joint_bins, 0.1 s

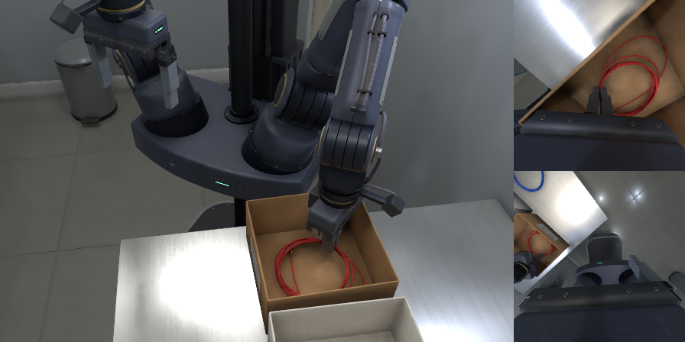R joints -57 30 -13 63 -8 101 44, 374 47 304, 0 0 -100, 0 -100 0, 110. L joints 23 1 0 124 -25 49 73, 301 355 33, 0 0 -100, 99 -15 0, 3. Torso joints 452. Camera 826 470 698, -65 -32 -69, -45 89 1

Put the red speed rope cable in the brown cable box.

128 128 128 128 128 128 128 255 128 128 128 128 128 128 128 81 128
